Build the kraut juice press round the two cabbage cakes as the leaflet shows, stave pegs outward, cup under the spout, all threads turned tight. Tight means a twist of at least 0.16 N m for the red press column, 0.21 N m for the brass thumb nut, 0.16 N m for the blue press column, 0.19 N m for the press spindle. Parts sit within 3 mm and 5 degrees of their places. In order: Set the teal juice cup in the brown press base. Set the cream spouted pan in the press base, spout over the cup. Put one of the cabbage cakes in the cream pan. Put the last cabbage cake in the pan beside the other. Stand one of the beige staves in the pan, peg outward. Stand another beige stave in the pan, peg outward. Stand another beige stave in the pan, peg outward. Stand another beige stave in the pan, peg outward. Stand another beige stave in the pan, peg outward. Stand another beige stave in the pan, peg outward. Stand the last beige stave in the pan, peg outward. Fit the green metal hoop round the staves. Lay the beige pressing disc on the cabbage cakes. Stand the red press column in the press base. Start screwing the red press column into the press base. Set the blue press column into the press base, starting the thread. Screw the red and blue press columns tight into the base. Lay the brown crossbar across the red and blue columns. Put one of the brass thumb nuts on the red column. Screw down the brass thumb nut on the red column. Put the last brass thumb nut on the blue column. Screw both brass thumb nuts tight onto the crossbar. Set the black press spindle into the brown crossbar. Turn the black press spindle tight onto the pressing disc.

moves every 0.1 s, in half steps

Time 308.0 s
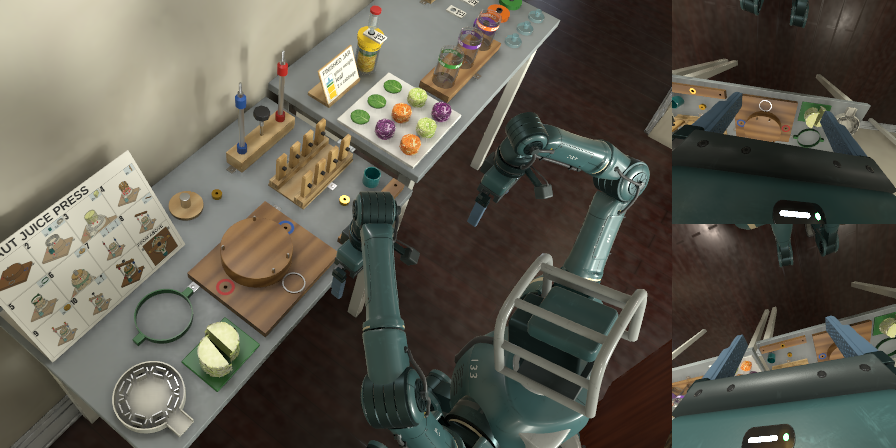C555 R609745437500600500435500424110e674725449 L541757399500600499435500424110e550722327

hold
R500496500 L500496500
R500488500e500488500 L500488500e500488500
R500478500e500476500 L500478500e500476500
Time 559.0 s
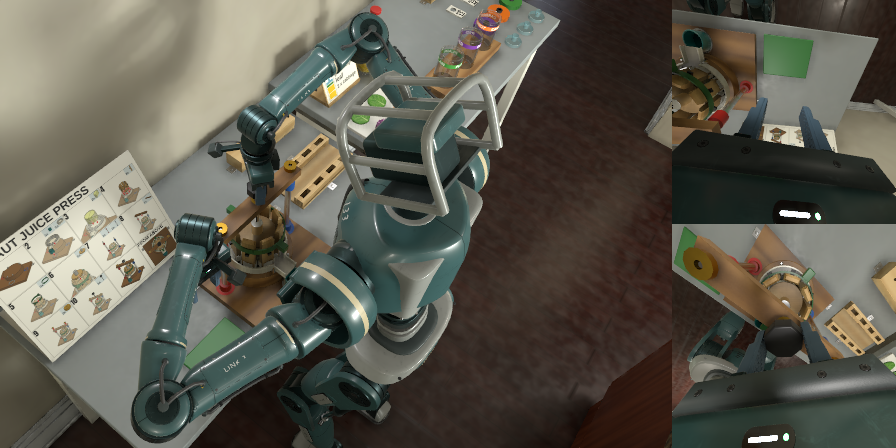C555 R489774456501600499481501598046e539703510 L467779397500600500432500427046e463734322

R498498497501620502500
R498498497501620502500
R498496497501620502500
R498496497501620502500
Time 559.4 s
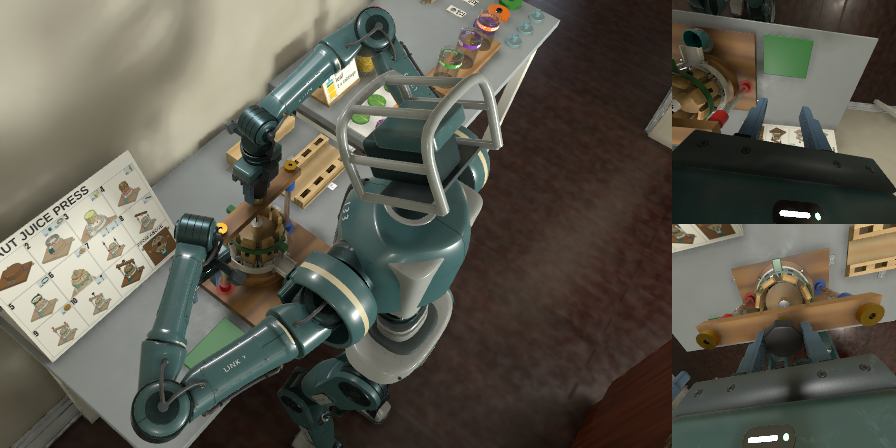C555 R489774456500600499564500577046e542695505 L467779397500600500432500427046e463734322

R498496497500620500500e510460460
R498496497500620500500
R498496497500620500500
R498496497500612500512
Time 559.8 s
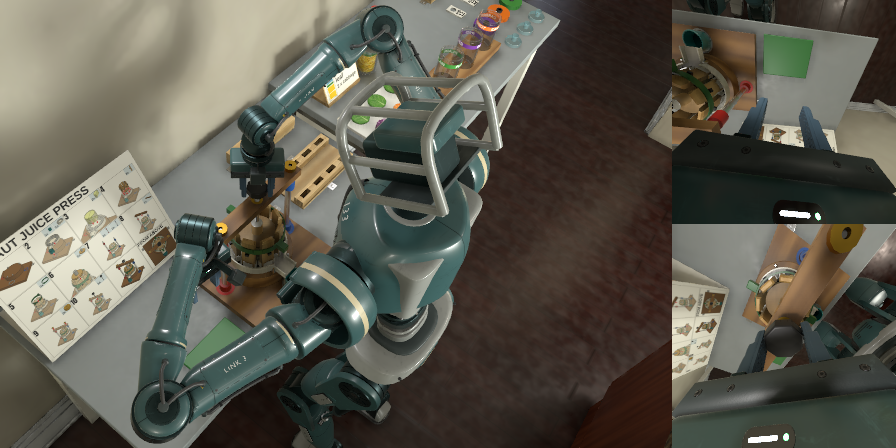C555 R489774456500600499599500511046e544687497 L467779397500600500432500427046e463734322

R499496496500570500500
R500496497500516500500
R500500500500454500500
R500502503502406499500
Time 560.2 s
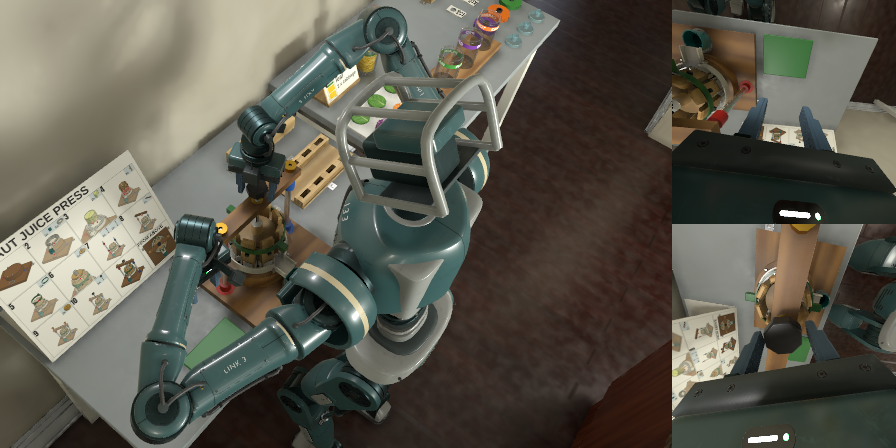C555 R489773455500600500597500475058e544685495 L467779397500600501432500427046e463734322

R500502503502384499500
R501500502500380500500
R501500502500382500500
R501502502502380499500
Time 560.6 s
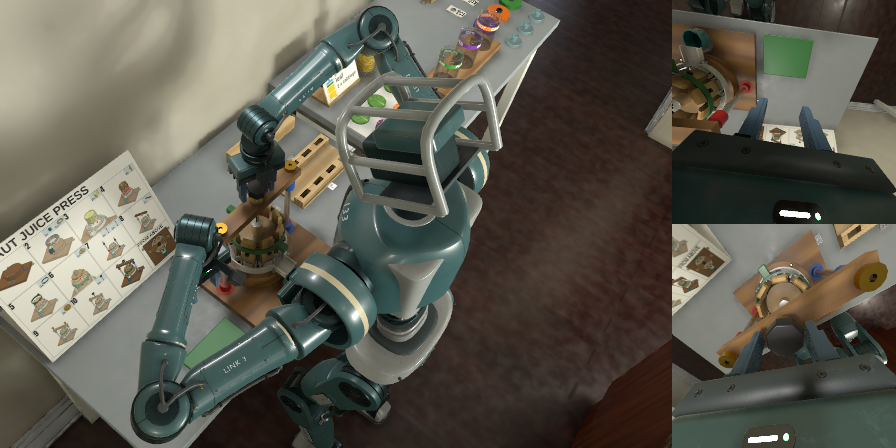C555 R489773456500600499577500564058e542693503 L467779397500600500432500427046e463734322

R500502500502380499500
R500500500500380500500e491530522
R500500500500380500500
R500500500502380499500
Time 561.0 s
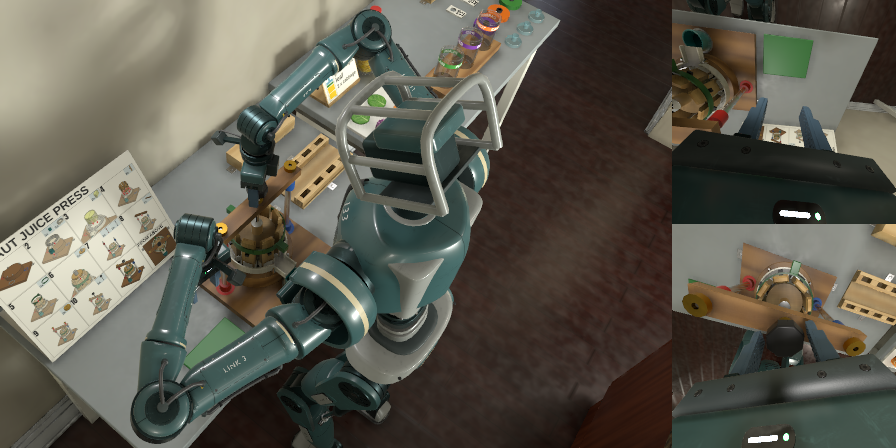C555 R489773456500600500511500599058e540700508 L467779397500600500432500427046e463734322

R500502500502380499500
R498500501500380500500
R500500500500380500500
R501500502502380499500e494524509
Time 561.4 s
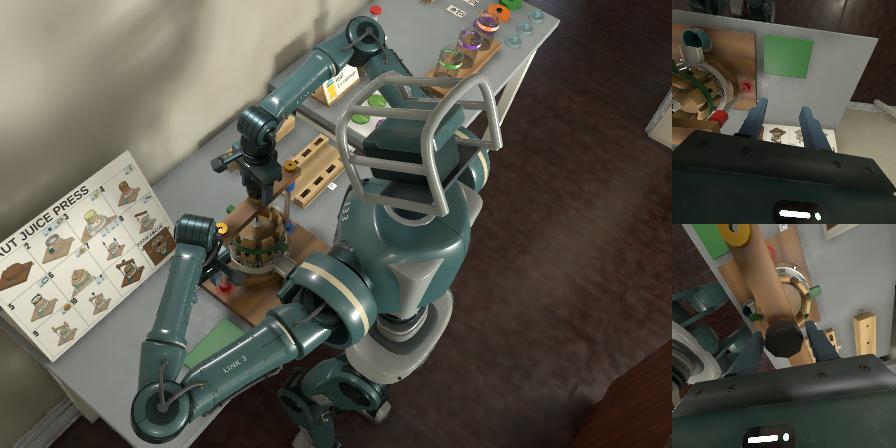C555 R489773456500600500423500564058e538708512 L467779397500600500432500427046e463734322

R500502500502380499500
R500500500499380498500
R500500500499380498500
R500500500502380499500e495522506
